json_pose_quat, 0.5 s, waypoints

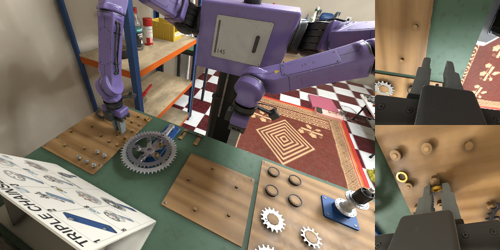R 449 -370 18, 1 0 -100, -1 -100 0, 17. L 374 87 127, 0 0 -100, -100 -1 0, 24. Base. Camera 840 99 546, -70 -28 -65, -43 90 8
{"right": {"position": [0.449, -0.370, 0.018], "rotation": [0.002, -1.000, 0.003, -0.003], "gripper": 0.017}, "left": {"position": [0.374, 0.087, 0.127], "rotation": [0.002, 0.712, -0.702, 0.001], "gripper": 0.024}, "base": [0.000, 0.000, 0.000]}

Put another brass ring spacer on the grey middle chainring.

{"right": {"position": [0.450, -0.404, 0.029], "rotation": [0.000, -1.000, 0.003, 0.000], "gripper": 0.012}, "left": {"position": [0.373, 0.087, 0.127]}}
